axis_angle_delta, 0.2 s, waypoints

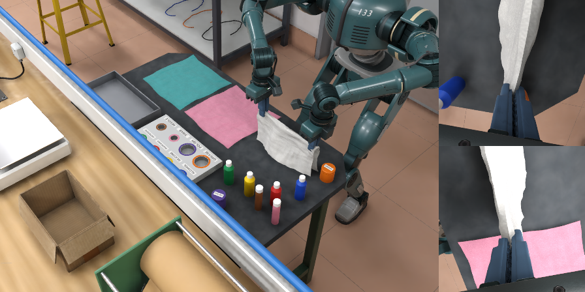R 541 21 123, -1 8 -100, 100 0 -1, 2. L 542 237 122, -1 -9 -100, -100 2 1, 2. Base. Camera 1462 880 1212, -46 -54 -71, -76 66 -1

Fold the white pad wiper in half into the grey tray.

right position: 0.0 0.0 2.2; gripper: 0.2
left position: 0.0 0.0 2.1; gripper: 0.2
base: 0.0 0.0 0.0
